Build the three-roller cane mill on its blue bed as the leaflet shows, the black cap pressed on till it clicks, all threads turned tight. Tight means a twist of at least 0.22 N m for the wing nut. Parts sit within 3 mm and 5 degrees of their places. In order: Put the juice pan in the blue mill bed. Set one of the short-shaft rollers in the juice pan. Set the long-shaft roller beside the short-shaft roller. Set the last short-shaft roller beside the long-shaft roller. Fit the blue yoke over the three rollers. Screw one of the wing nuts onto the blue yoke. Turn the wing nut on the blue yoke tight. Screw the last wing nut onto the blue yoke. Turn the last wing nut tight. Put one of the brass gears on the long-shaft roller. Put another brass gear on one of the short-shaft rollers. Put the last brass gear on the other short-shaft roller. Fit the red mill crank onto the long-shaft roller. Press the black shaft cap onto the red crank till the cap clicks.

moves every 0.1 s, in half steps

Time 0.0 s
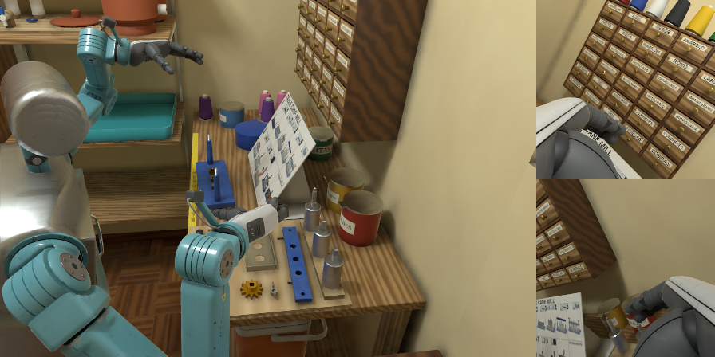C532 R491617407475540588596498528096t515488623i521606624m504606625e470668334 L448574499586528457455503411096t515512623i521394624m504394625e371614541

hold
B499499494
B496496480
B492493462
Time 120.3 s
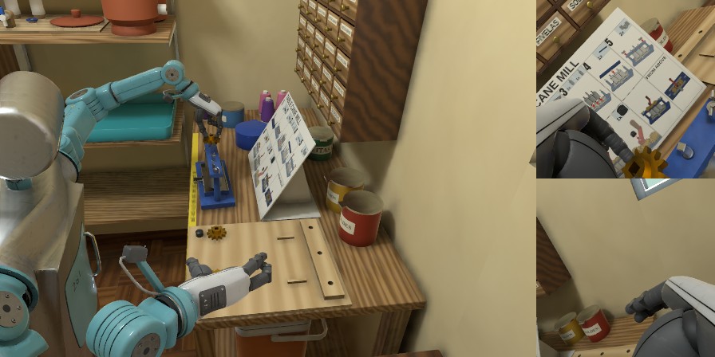C532 R484617370497540592600498504096t515488623i521606624m504606625e447668304 L455644543501600499400502505010t516470624i516435625m507455563e364618533

L500528500
L500526500
L499528498498498501500
L499528498
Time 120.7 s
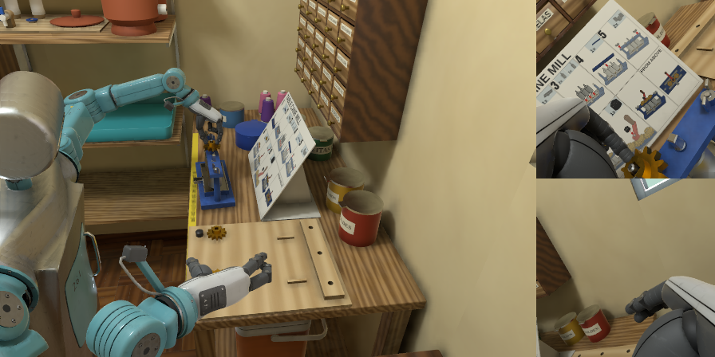C532 R484617370497540592600498504096t515488623i521606624m504606625e447668304 L455650543501600499400501505010t516470624i516435625m507455563e363619533

L500526500500498500500
L500518500
L500510500
hold
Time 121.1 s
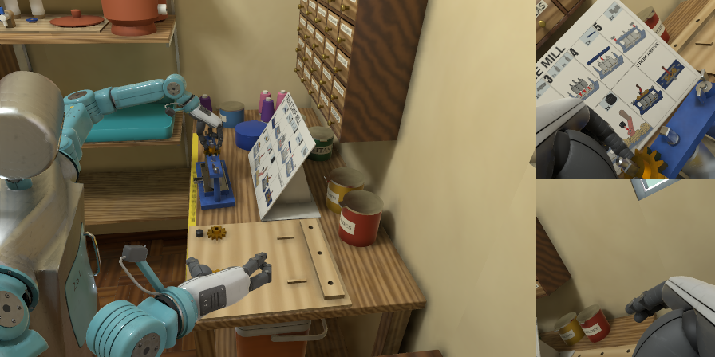C532 R484617370497540592600498504096t515488623i521606624m504606625e447668304 L455654543501600499400501504010t516470624i516435625m507455563e362619533

hold
L500502500t501489497i501512497
Lt500496499i500504499
Lt500501500i500499500
Lt500501500i501499500
Lt500502500i500498500
Lt500502500i500498500
Lt500504500i500497500
hold
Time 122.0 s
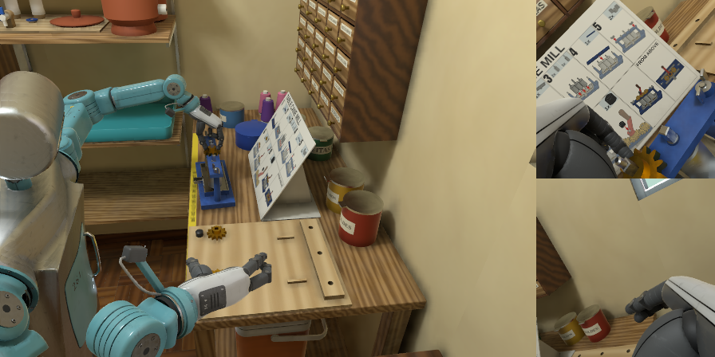C532 R484617370497540592600498504096t515488623i521606624m504606625e447668304 L455655543501600499400501504015t515473624i515431625m507455563e362620533

Lt500504500i500499500
hold
Lt501502500i500501500
hold
hold
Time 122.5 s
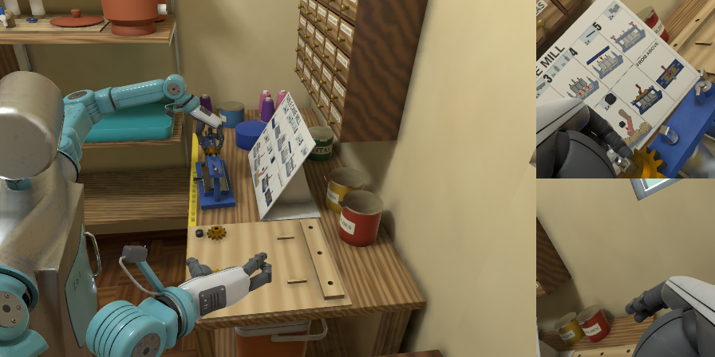C532 R484617370497540592600498504096t515488623i521606624m504606625e447668304 L455655543501600499400501504019t516477624i515430625m507455563e362620533

L501476497t500505500i500497500m500501505
L506450492502502499500t499503500m500500506
L517438475505504496500i500497500m500500506
L527444457507504491500m499500506
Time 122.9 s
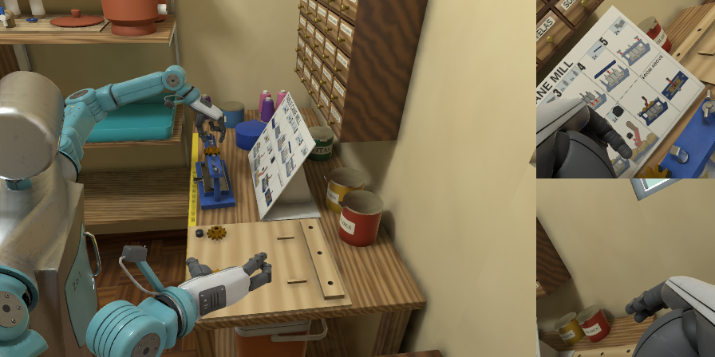C532 R484617370497540592600498504096t515488623i521606624m504606625e447668304 L457647541502600500400502505023t515480624i515428625m507456569e364619533

L538458432512506485500
L543474411515506482500m500501504
L545492398516508478500m500500502
L541504393515510476500
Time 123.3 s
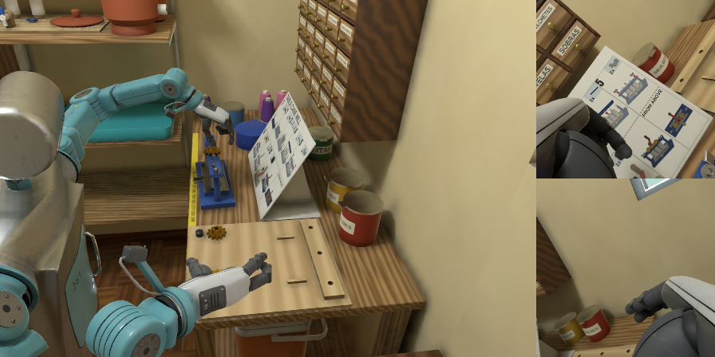C532 R484617370497540592600498504096t515488623i521606624m504606625e447668304 L467641522517598511402515511023t515480624i515427626m506456574e368618533

L535516393510510475500
L532522391505510479500e524498502
L528528391499512485500e537494502
L522530393497512491500
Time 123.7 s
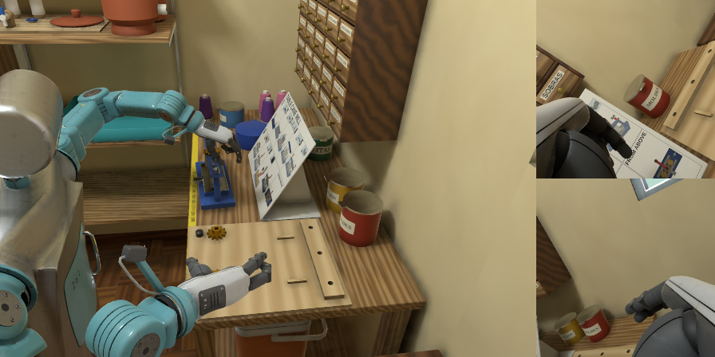C532 R484617370497540592600498504096t515488623i521606624m504606625e446668305 L474645499530594513406527519023t515480624i515427626m506456574e373618533

L516534395494512496500
L514536394494512500500
L509538393492512503500
L506540394493512505500
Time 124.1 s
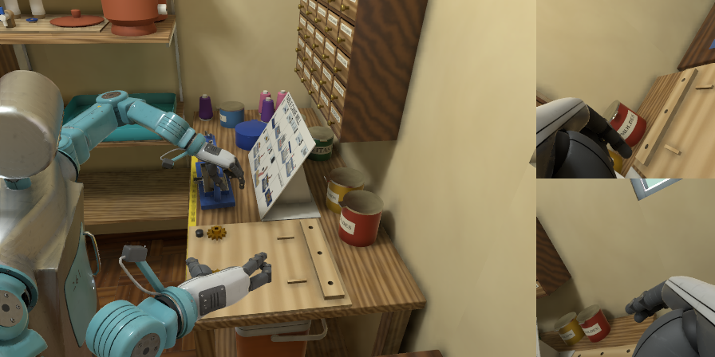C532 R484617370497540592600498504096t515488623i521606624m504606625e447668305 L477652480531595507408529525023t515480624i515427626m506456574e386619532

L502542396491510511500
L498544397492510520500
L494546396494510525500e593504463
L490546398497510527500e596502452
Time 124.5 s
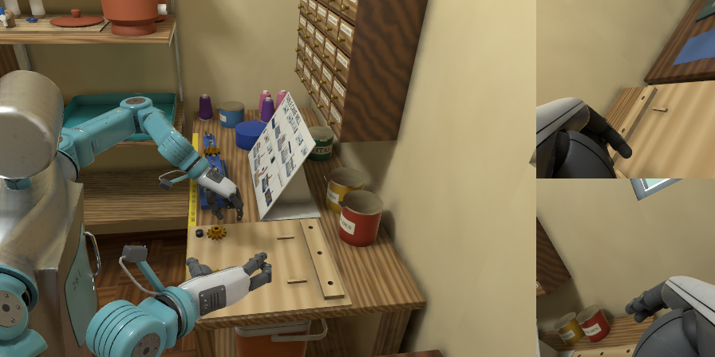C532 R484617370497540592600498504096t515488623i521606624m504606625e447668305 L476661458520598500407519531023t515480624i515427626m506456574e404621527

L486546399498508526500e592506447
L480548401500508525500e587512440
L477548410503508520500e575516442
L478546425502506512500e558520448
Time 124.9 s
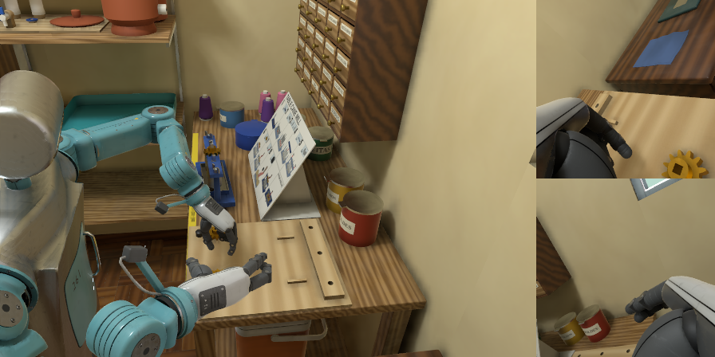C532 R484617370497540592600498504096t515488623i521606624m504606625e447668305 L472672436501600500407501536023t515480624i515427626m506456574e422623516

L484542453500504506500
L490534478
L497518492
L499506498
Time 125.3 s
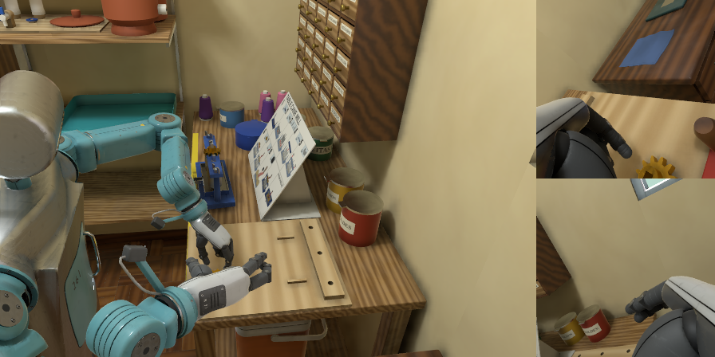C532 R484617370497540592600498504096t515488623i521606624m504606625e447668305 L470678431499600500407499537023t515480624i515427626m506456574e427627511

L500500500
hold
hold
L502520499t500498500i500502500
L502538499501500497500t500494499i500506499m500500499
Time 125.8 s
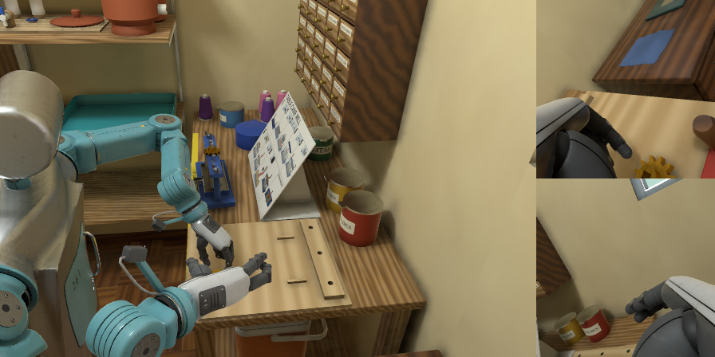C532 R484617370497540592600498504096t515488623i521606624m504606625e447668305 L470681431500600500407500538022t515479624i515428626m506456574e427628511

L502540499t500499500i500502500m500500501
L501528502m500500501
L500514500i500498500m500500501
hold
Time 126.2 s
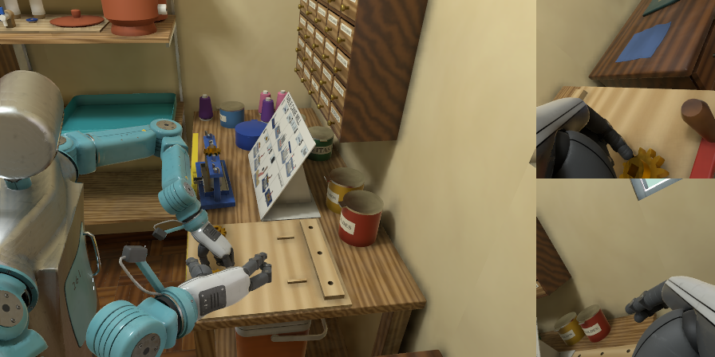C532 R484617370497540592600498504096t515488623i521606624m504606625e447668305 L471685431501600500407500538021t515478624i516429625m506456574e426632511

L500502500
Lt500498500i500502500
Lt500492500i500508500
Lt500489500i500511500
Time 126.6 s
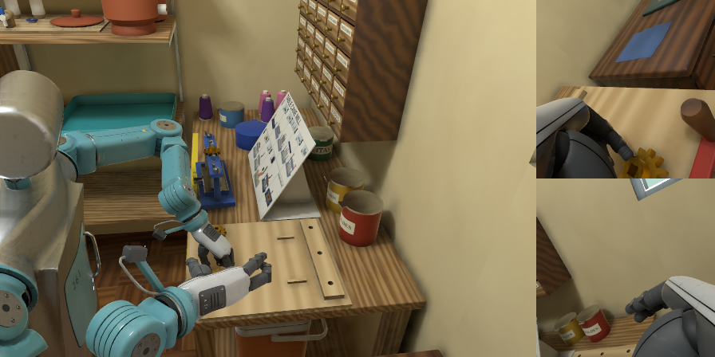C532 R484617370497540592600498504096t515488623i521606624m504606625e447668305 L471686431501600500407500538015t515474624i516433625m506456574e426632511

Lt500495499i500504499m500500499
Lt501493498i501506498m500500497
L500500500t501490498i501509498
Lt501490498i501510498m500500497
Lt501489498i501511498m500500497
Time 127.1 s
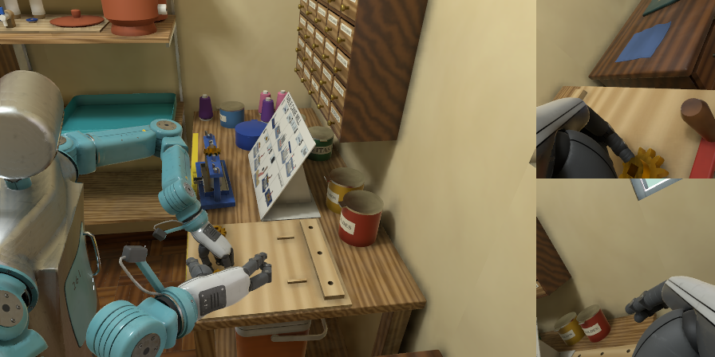C532 R484617370497540592600498504096t515488623i521606624m504606625e447668305 L471686431501600500407500538010t515471624i516435625m506456572e426632511

Lt501488497i502512497m500500497
Lt501487496i502513496m500500497
L500490500t501485496i502514496m500500497
L500472500
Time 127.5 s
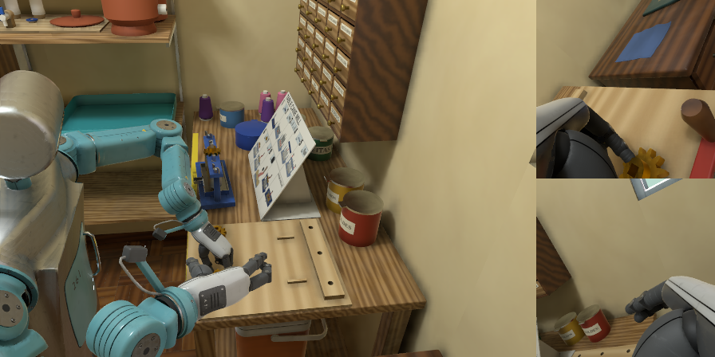C532 R484617370497540592600498504096t515488623i521606624m504606625e447668305 L471685431500600500407500538010t515470624i516436625m506456568e426632511

L505458507t501484495i502515495m500500497
L510456522
L514456546500498500500m500500497e473466531
L521450571500496500500e456460543
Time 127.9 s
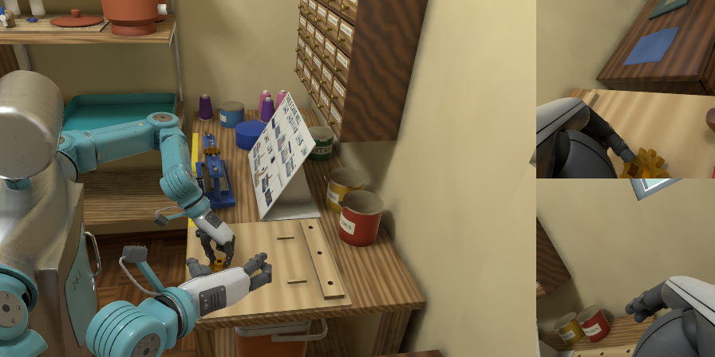C532 R484617370497540592600498504096t515488623i521606624m504606625e447668305 L472677436501600501407500537009t515470624i516436625m506456564e424627514

L522446588500494500500e444462547
L521446597500492500500e438468547
L516448600500492500500
L511448600500492500500m500499499
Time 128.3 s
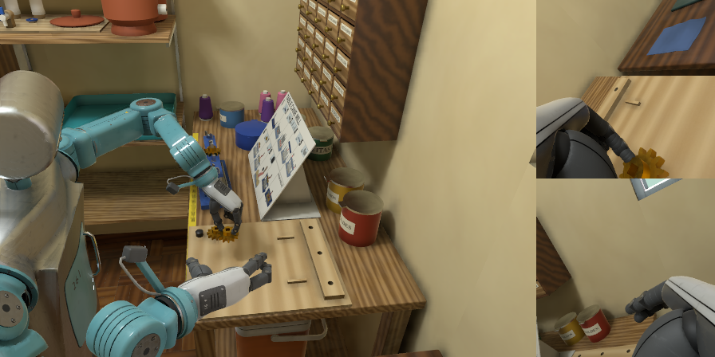C532 R484617370497540592600498504096t515488623i521606624m504606625e447668305 L476666455501600500405501533009t515470624i516436625m506456563e411620524

L510448600500492500500
L506450602500492500500
L502452603501492502500
L498452602501492502500
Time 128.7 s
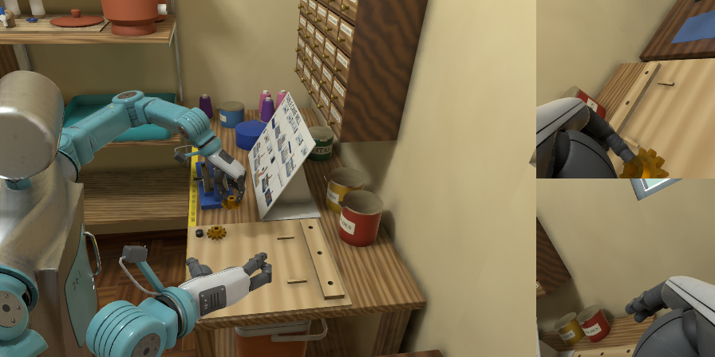C532 R484617370497540592600498504096t515488623i521606624m504606625e447668305 L477657473501600500404501528010t515470624i516436625m506455562e398617529

L495454601500492500500
L491456603502490499500e446490515
L487458604502490499500e451490511
L486458605500490500500e458492508
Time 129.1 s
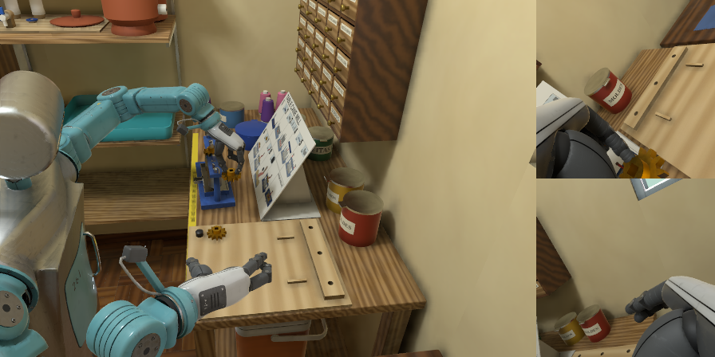C532 R484617370497540592600498504096t515488623i521606624m504606625e447668305 L475647497501600500402501521010t515470624i516436625m506455562e387615532

L481462604500490500500e460496506
L477464605500490500500
L471466605503492501500
L468470604503492501500t503485496
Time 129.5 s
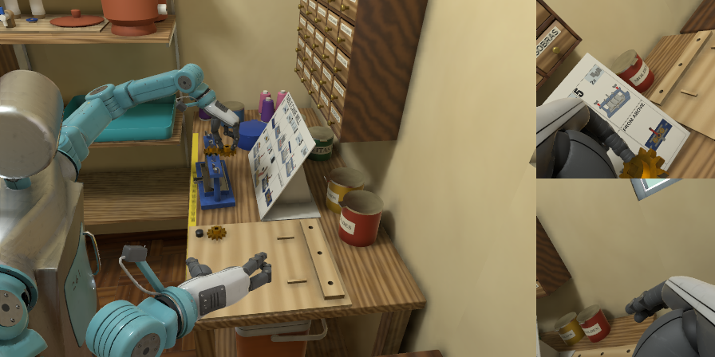C532 R484617370497540592600498504096t515488623i521606624m504606625e447668305 L470639519501600500401500515010t515470624i516436625m506455562e379615533

L465476601500492500500
L460480603500492500500
L454490601502492499500
L453502597502492499500
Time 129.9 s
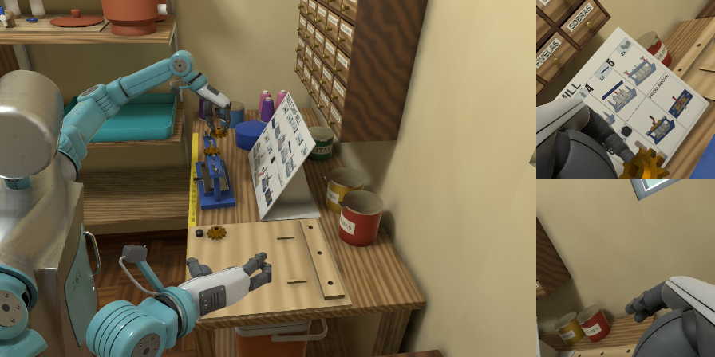C532 R484617370497540592600498504096t515488623i521606624m504606625e447668305 L461635540501600500400501509010t516470624i516436625m506455562e373616533

L457520583
L463538564501496502500
L473550539501496502500
L486554520
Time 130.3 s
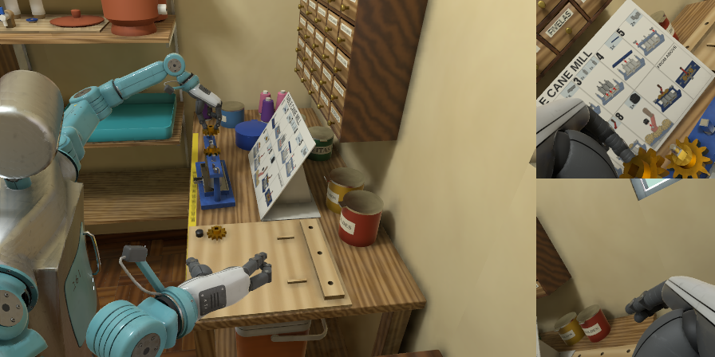C532 R484617370497540592600498504096t515488623i521606624m504606625e447668305 L453642554500600500400500506010t516470624i516436625m506455562e367617533

L496542506
L498520501
L500504500
hold
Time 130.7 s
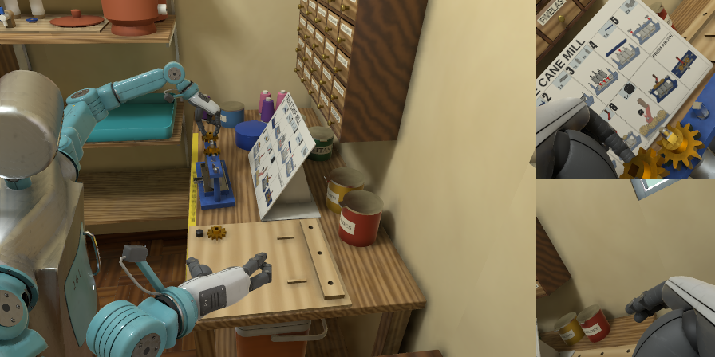C532 R484617370497540592600498504096t515488623i521606624m504606625e447668305 L452648555500600500400500505010t516470624i516436625m506455562e365618533

hold
L500500500499500498500
L502500499
L500502500
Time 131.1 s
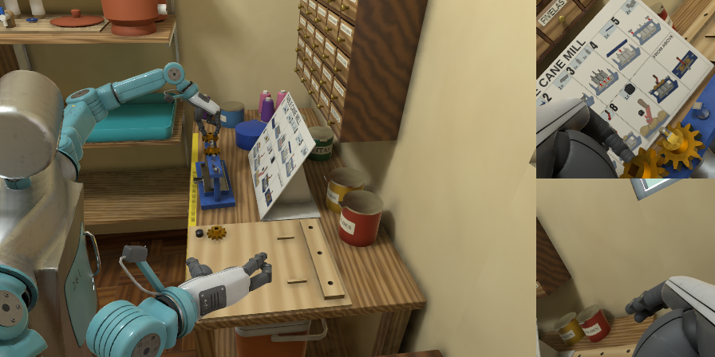C532 R484617370497540592600498504096t515488623i521606624m504606625e447668305 L453648555501600500400501505010t516470624i516436625m506455562e365618533

L500506500500502500500
L500514500
L500520500500504500500
L499522498
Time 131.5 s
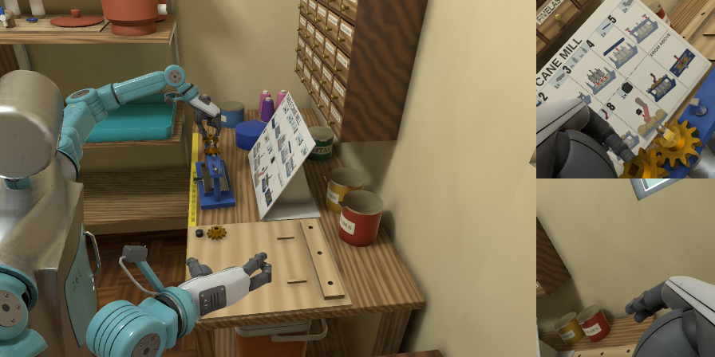C532 R484617370497540592600498504096t515488623i521606624m504606625e447668305 L453650555501600500400501507010t516470624i516436625m506455562e364619533

L500522500
L500516500t501484495
L500508500
L499502498
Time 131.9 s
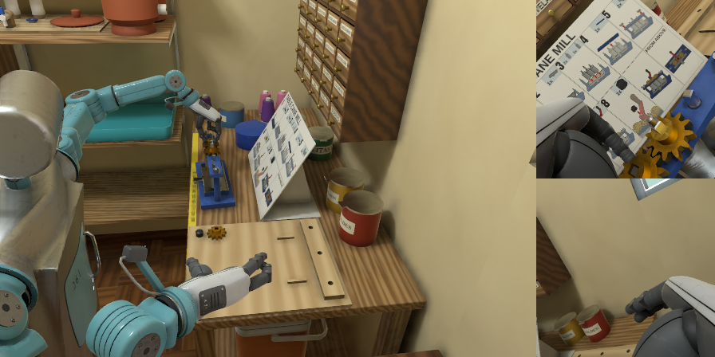C532 R484617370497540592600498504096t515488623i521606624m504606625e447668305 L453654555501600500400501508010t516470624i516436625m506455562e364619533

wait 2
L500500500
hold
Lt501492498i501508498
Lt499500500i500501500
Lt500501500i500499500
Lt500502500i500499500
Lt500502500i500498500
Lt500502500i500498500
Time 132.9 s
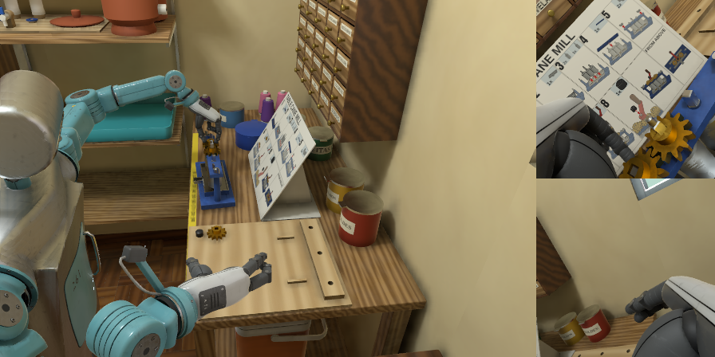C532 R484617370497540592600498504096t515488623i521606624m504606625e447668305 L453654555501600500400501508014t515473624i516433626m506455562e364619533

Lt500503500i500496500
Li500498500
Lt500503500m500501503
Lm500501506
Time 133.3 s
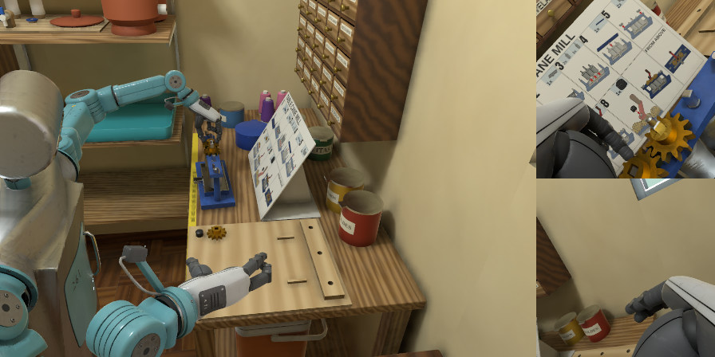C532 R484617370497540592600498504096t515488623i521606624m504606625e447668305 L453654555501600500400501508018t515476624i516430626m506456564e364619533

Lt500501500i499499500m500500507
Lm500500506
Lm500500506
Lm500501504
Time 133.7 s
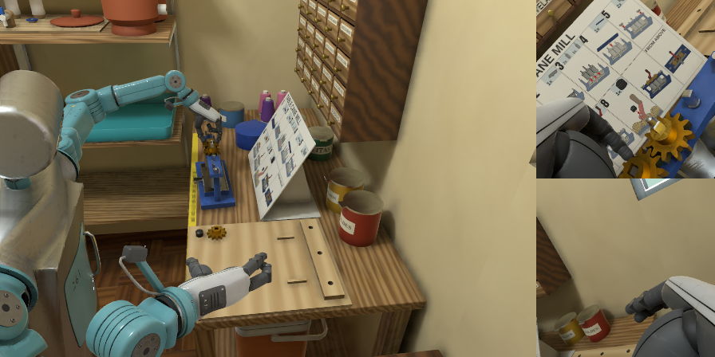C532 R484617370497540592600498504096t515488623i521606624m504606625e447668305 L453654555501600500400501508019t515477624i515429626m506456571e364619533

Lm500500502
L500496500t500502500i500498500m500500501
L501474497499502498500t500503500i500497500
L501446491503504497500
